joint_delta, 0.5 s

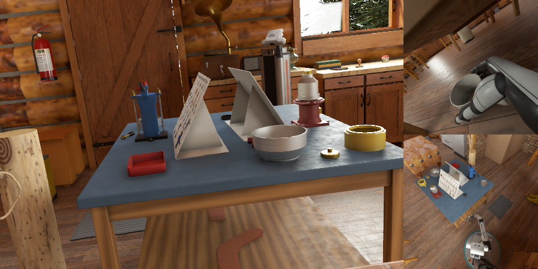R joints -21 100 53 77 77 -98, 529 470 70, -60 70 -39, 76 65 0, 136, tips 21 -15 175, 30 149 177, 6 149 178, -18 150 173, -40 147 146. Torso joints 14. Base. Camera 1797 1906 1097, -53 -81 -23, -82 57 -11

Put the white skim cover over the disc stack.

R487494517520495489499t500503501i500497500m500499500r500499500l500499500 B500500500
